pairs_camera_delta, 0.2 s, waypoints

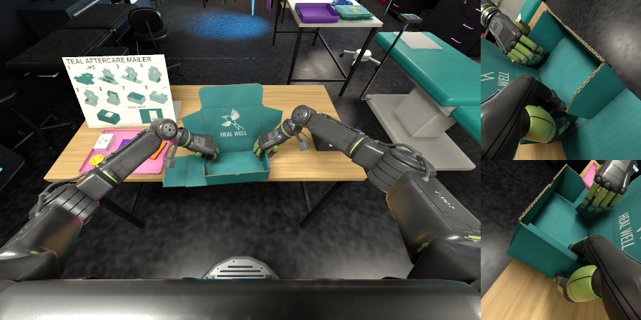R 107 -11 738, 1 58 81, -100 5 -2, 4, tips 17 48 120, 21 67 124, 4 69 124, -13 69 121, -28 71 109. L -126 -7 725, 0 39 92, -100 3 -1, 0, tips 16 -43 123, 21 -55 125, 3 -52 124, -12 -49 121, -28 -52 109. Base. Head 0 54. Camera 1430, 0 -58 -81

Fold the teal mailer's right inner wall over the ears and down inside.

R: position x=-1 y=+0 z=+0 rotation rx=+0.0 ry=+0.1 rz=+0.0 grip=-4 thumb thumb_x=+3 thumb_y=+25 thumb_z=-15 index index_x=-1 index_y=-19 index_z=-6 middle middle_x=+0 middle_y=-8 middle_z=-2 ring ring_x=+1 ring_y=-5 ring_z=-1 little little_x=+1 little_y=-4 little_z=+0 | L: position x=-1 y=+1 z=+2 rotation rx=-0.4 ry=-0.1 rz=+0.0 thumb thumb_x=-2 thumb_y=-26 thumb_z=-14 index index_x=-1 index_y=+24 index_z=-13 middle middle_x=+1 middle_y=+8 middle_z=-4 ring ring_x=+1 ring_y=+5 ring_z=-2 | base forward=+0 left=+0 turn_left=+0.0 | head pan=+0.1 tilt=+0.0
